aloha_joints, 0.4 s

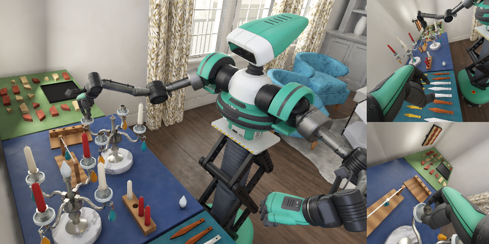R joints 58 31 -22 67 1 -111 73, 577 -447 262, -4 2 -100, 12 -99 -2, 14, tips 15 27 124, 15 66 125, 7 45 62, -10 43 56, -22 42 51. L joints 56 77 -36 78 123 -102 -54, 399 422 347, -23 -17 -96, -40 91 -6, 14, tips 16 -26 124, 15 -67 125, 6 -43 74, -10 -40 66, -21 -39 59. Torso joints 340. Base. Camera 897 590 891, -56 -64 -52, -78 62 9
[0.985, 1.344, -0.622, 1.362, 2.142, -1.780, -0.946, 0.14, 0.016, -0.026, 0.124, 0.015, -0.067, 0.125, 0.006, -0.043, 0.074, -0.010, -0.040, 0.066, -0.021, -0.039, 0.059, 1.017, 0.539, -0.379, 1.169, 0.009, -1.938, 1.270, 0.14, 0.015, 0.027, 0.124, 0.015, 0.066, 0.125, 0.007, 0.045, 0.062, -0.010, 0.043, 0.056, -0.022, 0.042, 0.051, 0.340, 0.000, 0.000, 0.000]

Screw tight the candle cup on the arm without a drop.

[0.985, 1.344, -0.622, 1.363, 2.142, -1.780, -0.945, 0.14, 0.015, -0.026, 0.124, 0.015, -0.067, 0.125, 0.007, -0.043, 0.074, -0.010, -0.040, 0.065, -0.022, -0.039, 0.059, 0.832, 0.713, -0.283, 1.426, 0.335, -1.666, 0.771, 0.19, 0.014, 0.023, 0.125, 0.015, 0.069, 0.126, 0.007, 0.045, 0.062, -0.010, 0.044, 0.056, -0.021, 0.042, 0.051, 0.340, 0.000, 0.000, 0.000]
